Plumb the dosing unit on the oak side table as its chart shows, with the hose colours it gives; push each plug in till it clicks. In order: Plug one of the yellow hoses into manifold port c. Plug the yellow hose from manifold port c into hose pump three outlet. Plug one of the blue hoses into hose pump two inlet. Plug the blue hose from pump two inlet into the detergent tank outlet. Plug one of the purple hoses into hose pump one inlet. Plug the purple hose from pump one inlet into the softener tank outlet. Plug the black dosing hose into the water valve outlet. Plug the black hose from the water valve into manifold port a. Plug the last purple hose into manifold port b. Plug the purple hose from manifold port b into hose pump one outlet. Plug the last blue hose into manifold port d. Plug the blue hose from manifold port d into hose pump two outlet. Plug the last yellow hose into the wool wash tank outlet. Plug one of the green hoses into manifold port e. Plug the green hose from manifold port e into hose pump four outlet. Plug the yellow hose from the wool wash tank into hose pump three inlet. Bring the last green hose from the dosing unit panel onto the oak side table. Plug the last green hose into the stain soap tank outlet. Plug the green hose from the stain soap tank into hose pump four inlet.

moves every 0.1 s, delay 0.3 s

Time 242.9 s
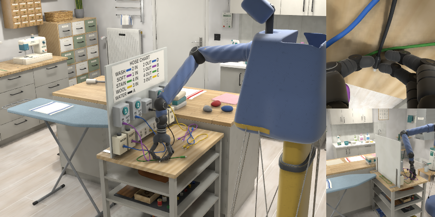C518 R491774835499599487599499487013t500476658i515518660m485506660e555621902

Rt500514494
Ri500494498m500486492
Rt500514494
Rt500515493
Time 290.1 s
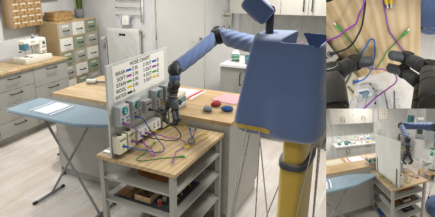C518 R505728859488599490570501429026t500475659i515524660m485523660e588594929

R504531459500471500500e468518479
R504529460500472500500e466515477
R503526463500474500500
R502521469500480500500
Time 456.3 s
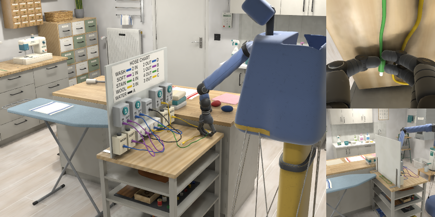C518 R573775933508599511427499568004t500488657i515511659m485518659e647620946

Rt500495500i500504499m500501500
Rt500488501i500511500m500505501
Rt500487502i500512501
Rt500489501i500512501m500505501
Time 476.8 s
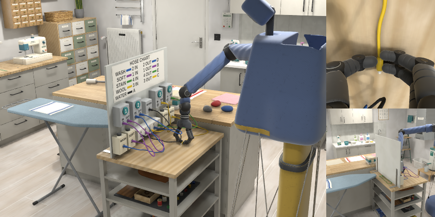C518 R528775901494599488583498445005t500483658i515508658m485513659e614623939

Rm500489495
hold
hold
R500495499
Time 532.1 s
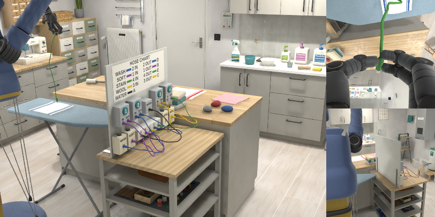C518 R288599999529591529428501570003t500485659i515509662m485513661e320495939

R495499502e500502504
Re503502500
R499499499
hold
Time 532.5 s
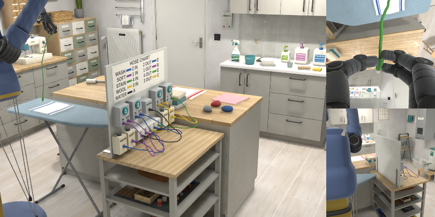C518 R280599999529591528429501571003t500485659i515509662m485513661e315495945

hold
hold
R498500499
hold
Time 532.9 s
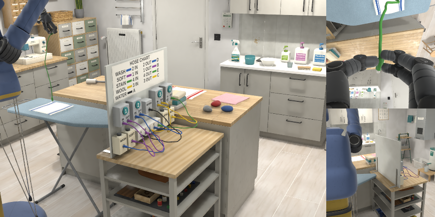C518 R280599999529591529429500571003t500485659i515509662m485513661e315495944

hold
R498499500
hold
hold
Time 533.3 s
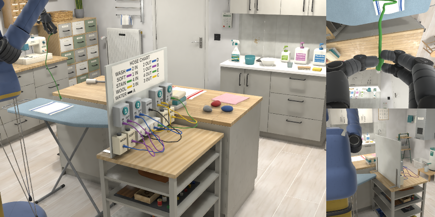C518 R280600999529591529429500571003t500485659i515509662m485513661e315495944

hold
hold
hold
hold
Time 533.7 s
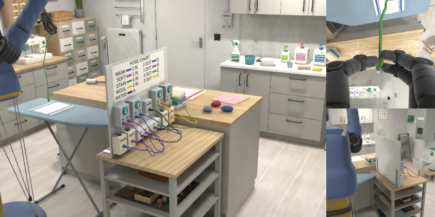C518 R280600999529591529429500571003t500485659i515509662m485513661e315495944

hold
hold
hold
B498497503
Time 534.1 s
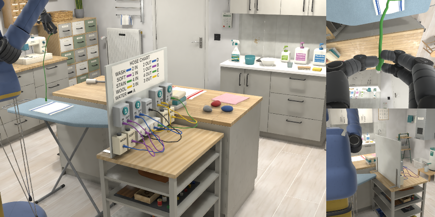C518 R280600999529591529429500571003t500485659i515509662m485513661e315495944

B494492509
B489486515
B484480522
B480474528
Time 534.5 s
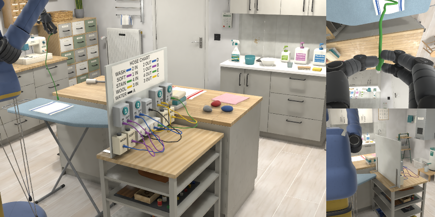C518 R279600999529591529429500570003t500485659i515509662m485513661e315495944

B476468534
B472463540
B469458545
B466454549
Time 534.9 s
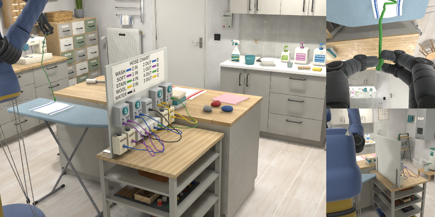C518 R270600999527591531424500565003t500485659i515509662m485513661e314495940

B463450553
B461446557
B460444559
B459442561
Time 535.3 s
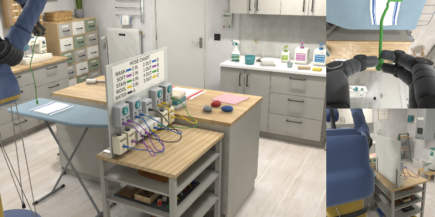C518 R255600999522591534416500554003t500485659i515509662m485513661e313495933

B458441562
B458441562
B458442562
B459443561
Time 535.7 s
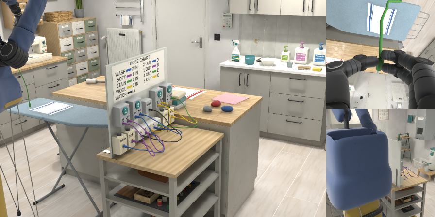C518 R240600999517591537408500540003t500485659i515509662m485513661e313495926

B460444558
B462447556
B464450553
B466454548
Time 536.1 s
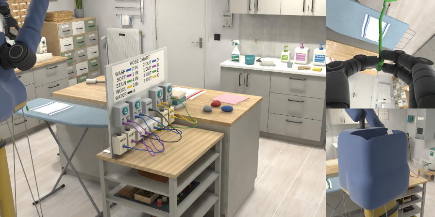C518 R225600990509591540402500520003t500485659i515509662m485513661e316496915

B469459544
B473464539
B477469533
B481475527
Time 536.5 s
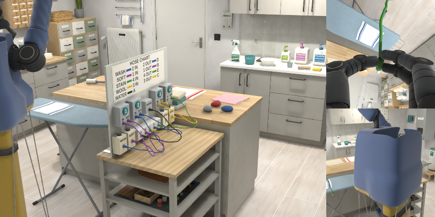C518 R218600968502591541400500505003t500485659i515509662m485513661e318496909

B485481520
B490487514
B495493507
B497497504
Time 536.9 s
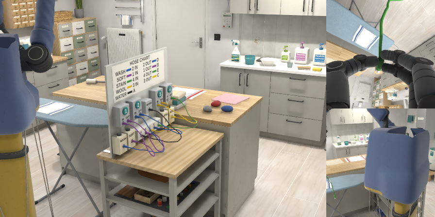C518 R215600955498591541400500496003t500485659i515509662m485513661e320496905

B494497507
B487494514
B480489521
B474485528
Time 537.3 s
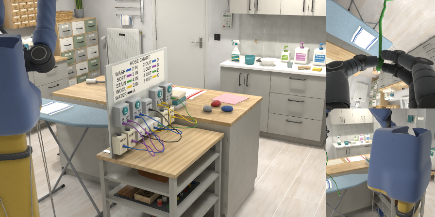C518 R213600952497591541400500493003t500485659i515509662m485513661e320496904

B468482535
B462479542
B457476547
B452473552
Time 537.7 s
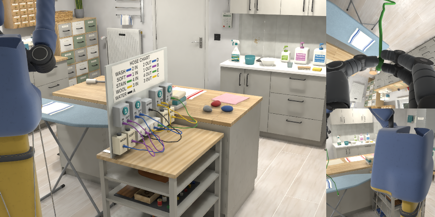C518 R209600938495591541401500486003t500485659i515509662m485513661e319495897

B448470557
B445467561
B442465564
B439464566
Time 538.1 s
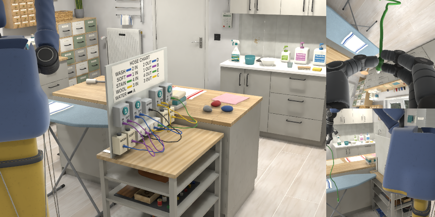C518 R200600910489591539404500472003t500485659i515509662m485513661e315495885

B438464568
B438463569
B438463569
B438463568
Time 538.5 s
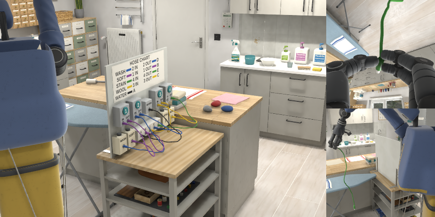C518 R197600871482591537411500454003t500485659i515509662m485513661e314495869

B439464566
Ri500492495m500493496 B442465564
B445468561
Rt500509495m500492496 B448470557
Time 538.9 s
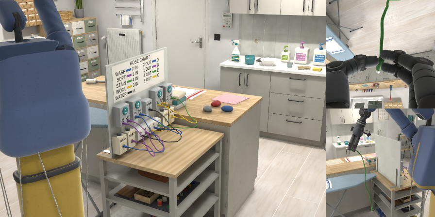C518 R201600831475591532422500437003t500485659i515509662m485513661e316495852

Rt500510495i500491494 B452472552
Rt500509495 B457475547
Rt500510495 B462478541
Ri500490494m500491495 B467482535
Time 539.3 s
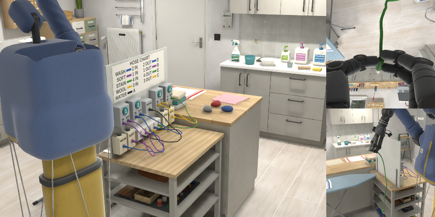C518 R211600801470591528433500426003t500485659i515509662m485513661e319496842

B473486529
Rt500509495i500491495m500492496 B480489522
Rt500508495i500492495m500493496 B487492514
Rt500507496 B494496507
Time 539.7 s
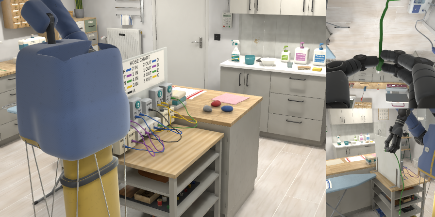C518 R222600776466591523444500417003t500485659i515509662m485513661e325496830

B496499502
B492499500
Rm500494497 B486497500
B478495500
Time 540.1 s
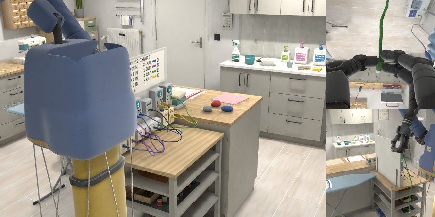C518 R226600770465591522447500415003t500485659i515509662m485513661e326496828

B471493500
B464492500
B458491500
B452490500
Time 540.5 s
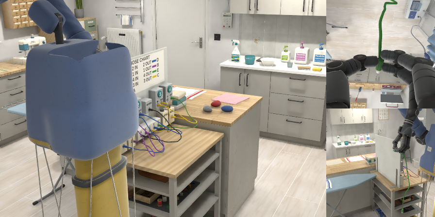C518 R230600768466591522447500415003t500485659i515509662m485513661e332495827

B447488500
B442487500
B438486501
B434485501
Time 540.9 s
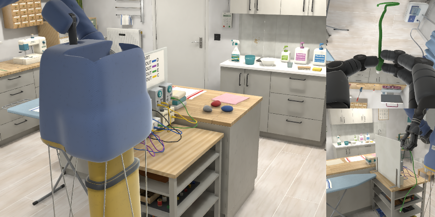C518 R251600761465591522447500415003t500485659i515509662m485513661e355495819

B432485500
B430485500
B429484501
B429484501
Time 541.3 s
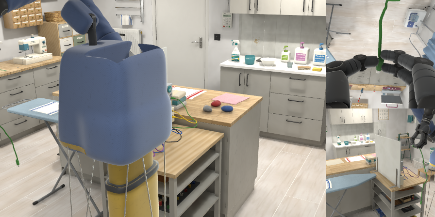C518 R278600751465591522447500415003t500485659i515509662m485513661e382495810

B429484500
B430485500
B433485501
B436486501
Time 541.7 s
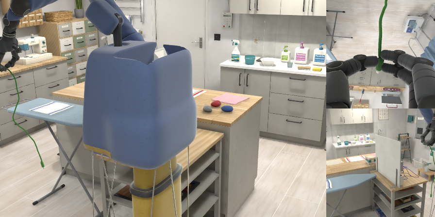C518 R307600741465591522448500415003t500485659i515509662m485513661e411495800

B439486500
B443487500
B448489500
B453490500
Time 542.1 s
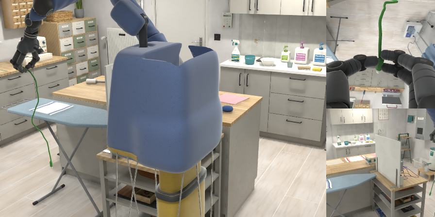C518 R335600731465591522448500415003t500485659i515509662m485513661e437496790

B459491500
B466492501
B473494501
B480496500
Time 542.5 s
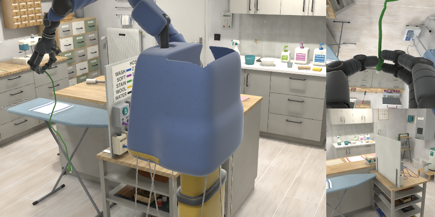C518 R356600724465591522448500415003t500485659i515509662m485513661e457496784

B487497500
hold
B498497500
B497492500
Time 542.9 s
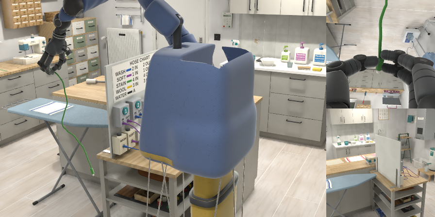C518 R366600721465591522448500415003t500485659i515509662m485513661e466496781

B494486500
B491479500
B488473500
B485468500
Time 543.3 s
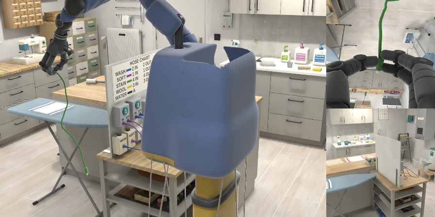C518 R367600722465591522448500415003t500485659i515509662m485513661e470495783

B483463499
B481457499
B478453500
B476449500
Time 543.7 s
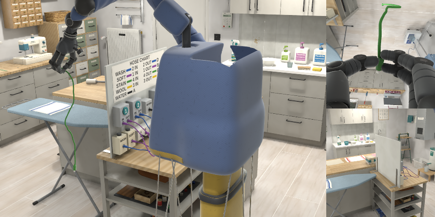C518 R380600729465591522448500415003t500485659i515509662m485513661e482495791

B475445499
B475443499
B473441500
B472440500
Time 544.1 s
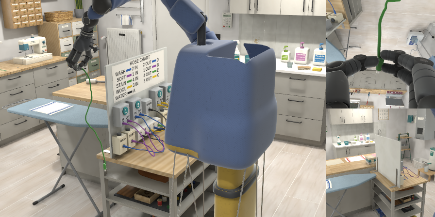C518 R398600742465591522448500415003t500485659i515509662m485513661e502495805

B472440499
B473440499
B473440500
B473442500
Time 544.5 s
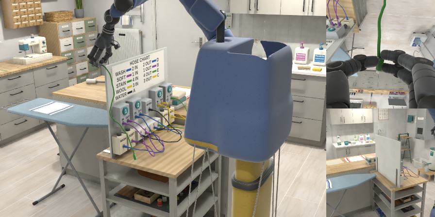C518 R422600759465591522448500415003t500485659i515509662m485513661e525495820

B475444499
B476447499
B477450500
B479455500
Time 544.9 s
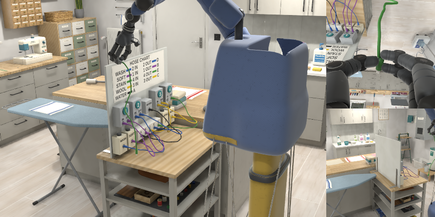C518 R442600773465591522448500415003t500485659i515509662m485513661e542495832

B482459499
B484464499
B486470500
B489476500
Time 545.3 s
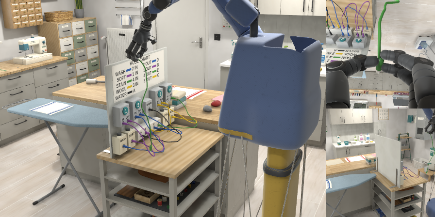C518 R464600788465591522447500415003t500485659i515509662m485513661e565496848

B492482500
B494488500
B497494500
hold
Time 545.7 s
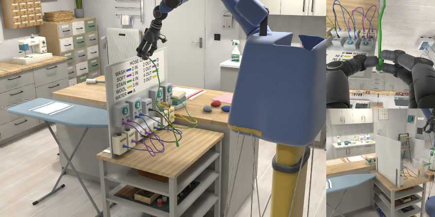C518 R475600795465591522447500415003t500485659i515509662m485513661e575496855

hold
hold
hold
hold
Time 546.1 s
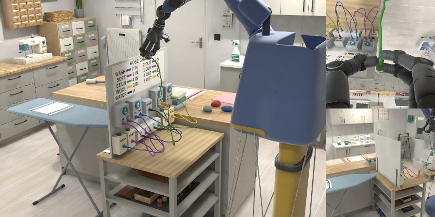C518 R477600797465591522447500415003t500485659i515509662m485513661e577496856

hold
hold
hold
hold
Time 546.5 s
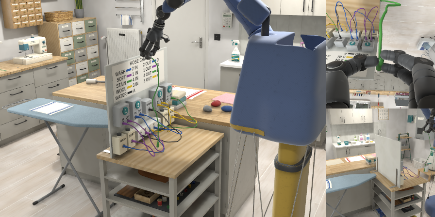C518 R477600797465591522447500415003t500485659i515509662m485513661e577495856

hold
hold
hold
hold
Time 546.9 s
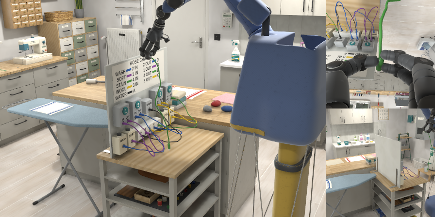C518 R476600797465591522447500415003t500485659i515509662m485513661e577495856

hold
hold
hold
hold
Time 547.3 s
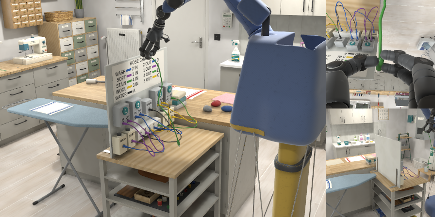C518 R477600797465591522447500415003t500485659i515509662m485513661e577495856

hold
hold
hold
hold
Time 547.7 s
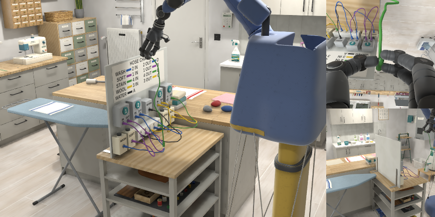C518 R477600797465591522447500415003t500485659i515509662m485513661e577495856

hold
hold
hold
hold
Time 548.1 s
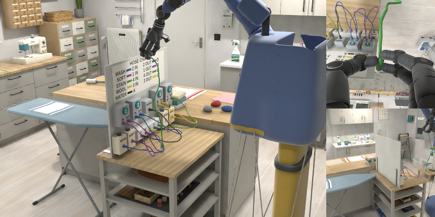C518 R477600797465591522447500415003t500485659i515509662m485513661e577495856

hold
hold
hold
hold
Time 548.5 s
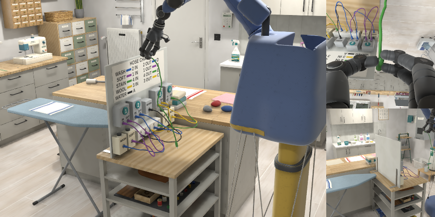C518 R477600797465591522447500415003t500485659i515509662m485513661e577495856

hold
hold
hold
hold
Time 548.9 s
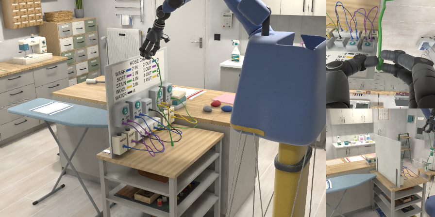C518 R477600797465591522447500415004t500484659i515508662m485513661e577495856

hold
hold
hold
hold
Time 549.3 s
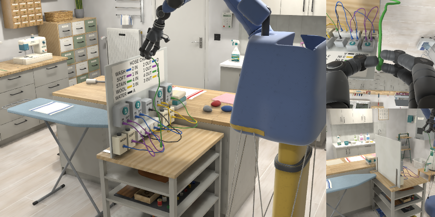C518 R477600797465591522447500415003t500484659i515508662m485513660e577495856

hold
hold
hold
hold
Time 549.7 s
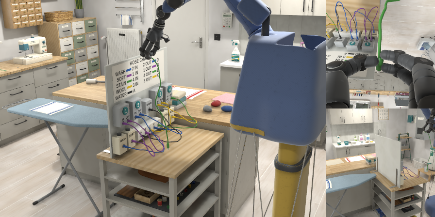C518 R477600797465591522447500415003t500484659i515508661m485512660e577495856

hold
hold
hold
hold
